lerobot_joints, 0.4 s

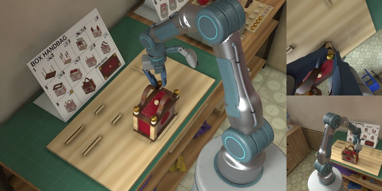R joints 6 22 116 -10 48 -134, 472 -77 163, -11 -12 -99, -69 -70 17, 20. Torso joints 176. Camera -260 774 1404, 45 -46 -76, -71 -70 0
{"j1.pos": 5.7, "j2.pos": 21.9, "j3.pos": 116.0, "j4.pos": -10.3, "j5.pos": 48.0, "j6.pos": -133.8, "grip.pos": 22, "t1.pos": 175.8}

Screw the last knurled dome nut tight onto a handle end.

{"j1.pos": 7.7, "j2.pos": 23.0, "j3.pos": 114.2, "j4.pos": -3.7, "j5.pos": 51.4, "j6.pos": -104.0, "grip.pos": 0, "t1.pos": 175.8}
